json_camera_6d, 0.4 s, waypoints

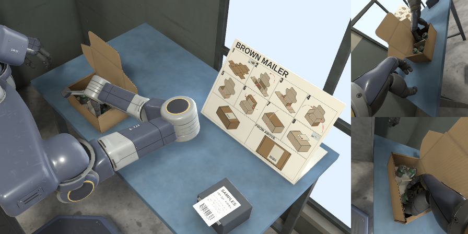R -271 -26 1376, -8 67 74, -10 -74 66, 50, tips 15 14 125, 24 79 125, 7 79 125, -10 41 64, -22 40 58. L -500 -192 1431, 20 53 82, -98 3 21, 45, tips 15 -17 125, 24 -77 125, 6 -77 126, -10 -40 66, -21 -39 60. Base. Camera 1864, 0 -67 -75
{"right": {"position": [-0.271, -0.026, 1.376], "rotation": [-0.992, 0.019, -0.123, -0.097, -0.741, 0.664], "gripper": 0.050, "thumb": [0.015, 0.014, 0.125], "index": [0.024, 0.079, 0.125], "middle": [0.007, 0.079, 0.125], "ring": [-0.010, 0.041, 0.064], "little": [-0.022, 0.040, 0.058]}, "left": {"position": [-0.500, -0.192, 1.431], "rotation": [-0.091, 0.846, -0.526, -0.976, 0.029, 0.215], "gripper": 0.045, "thumb": [0.015, -0.017, 0.125], "index": [0.024, -0.077, 0.125], "middle": [0.006, -0.077, 0.126], "ring": [-0.010, -0.040, 0.066], "little": [-0.021, -0.039, 0.060]}, "base": [0.000, 0.000, 0.000]}

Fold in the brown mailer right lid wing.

{"right": {"position": [-0.271, -0.037, 1.364], "rotation": [-0.992, 0.019, -0.122, -0.096, -0.738, 0.668], "gripper": 0.050, "thumb": [0.015, 0.014, 0.125], "index": [0.024, 0.079, 0.125], "middle": [0.007, 0.079, 0.125], "ring": [-0.010, 0.040, 0.066], "little": [-0.021, 0.039, 0.059]}, "left": {"position": [-0.500, -0.192, 1.431], "rotation": [-0.091, 0.846, -0.526, -0.976, 0.029, 0.215], "gripper": 0.046, "thumb": [0.015, -0.017, 0.125], "index": [0.024, -0.077, 0.125], "middle": [0.006, -0.077, 0.126], "ring": [-0.010, -0.040, 0.066], "little": [-0.021, -0.039, 0.059]}, "base": [0.001, 0.000, -0.001]}
